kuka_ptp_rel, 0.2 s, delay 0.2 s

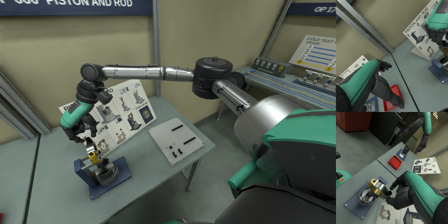R joints 91 27 -90 85 114 -63 -46, 462 36 239, 0 -2 -100, -14 99 -2, 9, tips 15 30 124, 15 65 126, 7 43 73, -10 41 66, -22 39 59. L joints 54 85 -38 135 70 -78 50, 401 270 312, 0 0 -100, -100 0 0, 96, tips 15 12 123, 21 -106 124, 4 -106 125, -13 -107 122, -28 -104 102. Torso joints 348. Base. Camera 88 -47 585, 63 -42 -65, -54 -84 2

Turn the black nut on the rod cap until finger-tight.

R: PTP_REL {A1 1.15, A2 -4.91, A3 -0.90, A4 -7.28, A5 2.20, A6 -8.02, A7 -11.64}
R: GRIP(9.1)
L: PTP_REL {A1 0.44, A2 -0.28, A3 0.32, A4 0.04, A5 0.30, A6 -0.67, A7 0.00}
SET_torso({t1 -2.6})
